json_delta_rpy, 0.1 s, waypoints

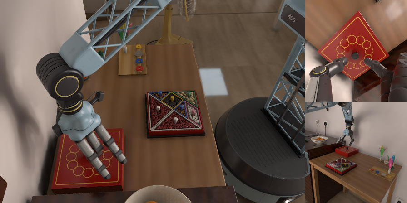R 957 100 112, -3 4 -100, -50 87 5, 46, tips 0 -36 175, 30 123 159, 0 33 178, -30 119 162. Base. Camera 924 576 818, -23 -61 -76, -94 34 0

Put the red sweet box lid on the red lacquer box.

{"arm": {"position": {"x": 0.1, "y": -0.9, "z": -18.2}, "rotation": {"roll": 0.0, "pitch": -0.4, "yaw": 0.0}, "grip": 0.25, "thumb": {"thumb_x": 0.0, "thumb_y": 4.0, "thumb_z": 0.0}, "index": {"index_x": 0.0, "index_y": 2.0, "index_z": -2.0}, "middle": {"middle_x": 0.0, "middle_y": -5.0, "middle_z": 0.0}, "ring": {"ring_x": 0.0, "ring_y": 5.6, "ring_z": -5.7}}, "base": {"forward": 0.1, "left": 0.0, "turn_left": 0.0}}
